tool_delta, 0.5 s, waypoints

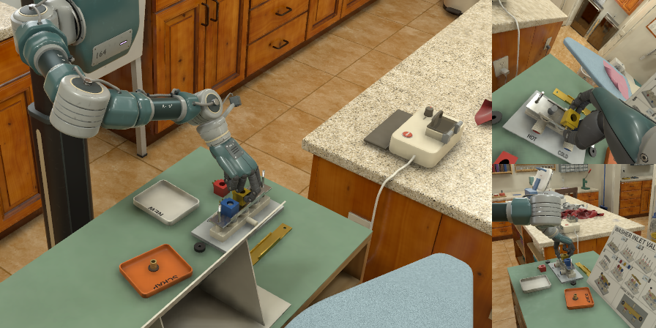R 46 1098 1380, 1 100 3, 81 1 -59, 36, tips 15 21 124, 24 72 125, 6 72 125, -10 42 56, -22 42 51. Base. Camera 2045, 3 59 80, 100 -5 0

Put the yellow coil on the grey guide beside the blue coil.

R500500508500500500494t500501500i500499500m500499500r500500500l501499500 B500500500
